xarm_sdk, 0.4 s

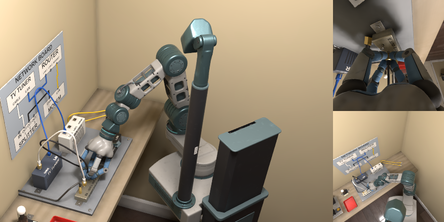R 213 423 63, -17 56 -81, -84 35 41, 13, tips 0 -16 156, 16 0 157, 0 15 157, -15 0 157. Base. Camera -910 912 1312, 64 -47 -61, -55 -83 7
arm.set_servo_cartesian([212.9, 423.3, 62.8, 153.2, 24.2, -124.4])
arm.set_gripper_position(67)
arm.move_thumb(0.0, -16.4, 156.3)
arm.move_index(15.9, 0.0, 157.0)
arm.move_middle(0.0, 15.2, 156.6)
arm.move_ring(-15.0, 0.0, 156.8)
base.move(0.0, 0.0, 0.0)

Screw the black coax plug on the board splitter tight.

arm.set_servo_cartesian([209.3, 423.9, 62.7, 153.1, 24.3, -165.5])
arm.set_gripper_position(0)
arm.move_thumb(0.0, -3.3, 149.7)
arm.move_index(-6.7, 0.0, 143.4)
arm.move_middle(0.0, -4.5, 145.0)
arm.move_ring(5.5, 0.0, 144.2)
base.move(-0.1, 0.0, 0.0)
